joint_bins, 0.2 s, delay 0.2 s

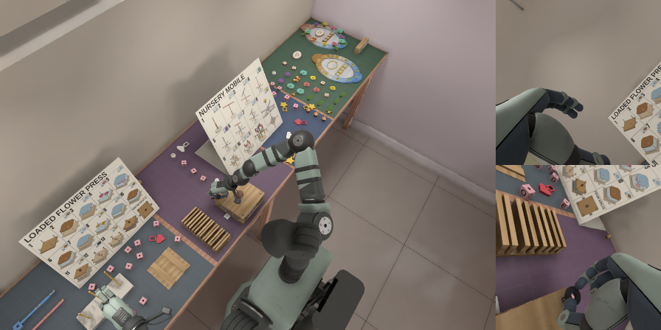R joints 129 42 30 118 20 11 -55, 492 -180 78, 0 0 -100, 87 50 0, 9, tips 15 23 91, 15 52 92, 5 38 53, -8 36 47. L joints 156 101 83 139 72 15 -55, 421 370 386, 71 0 -71, -71 -1 -71, 63, tips 12 -1 105, 20 -77 105, 5 -77 106, -8 -34 55. Torso joints 672. Base. Camera 31 314 1407, 29 -45 -84, -80 -60 4

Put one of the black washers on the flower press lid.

128 128 128 128 128 128 128 0 128 128 128 128 128 128 128 128 128 128 128 128 128 128 128 128 128 128 128 200 128 128 128 128 128 128 128 128 128 128 128 128 128 128 128 128
